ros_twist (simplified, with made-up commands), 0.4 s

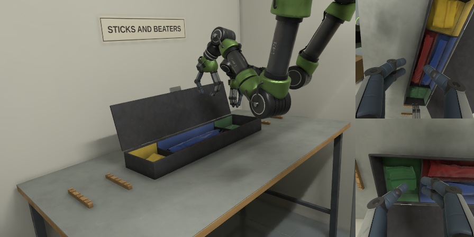R 614 -241 983, 0 -1 -100, -15 99 -1, 26, tips 0 -22 146, 12 22 147, -12 21 147. L 513 111 1108, 7 1 -100, 98 16 8, 36, tips 0 27 146, 12 -26 147, -12 -26 147. Base. Camera -292 1021 1295, 72 -65 -24, -68 -73 -8

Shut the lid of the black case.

right_twist: {linear: {x: -0.071, y: 0.000, z: 0.002}, angular: {x: 0.01, y: -0.01, z: 0.23}}
right_gripper: {position: 0.026}
right_thumb: {thumb_x: 0.000, thumb_y: 0.000, thumb_z: 0.000}
right_index: {index_x: 0.000, index_y: 0.000, index_z: 0.000}
right_middle: {middle_x: 0.000, middle_y: 0.000, middle_z: 0.000}
left_twist: {linear: {x: 0.132, y: -0.055, z: 0.083}, angular: {x: 0.01, y: -0.07, z: -0.07}}
left_gripper: {position: 0.036}
left_thumb: {thumb_x: 0.000, thumb_y: 0.000, thumb_z: 0.000}
left_index: {index_x: 0.000, index_y: 0.000, index_z: 0.000}
left_middle: {middle_x: 0.000, middle_y: 0.000, middle_z: 0.000}
cmd_vel: {linear: {x: 0.000, y: 0.000}, angular: {z: 0.000}}
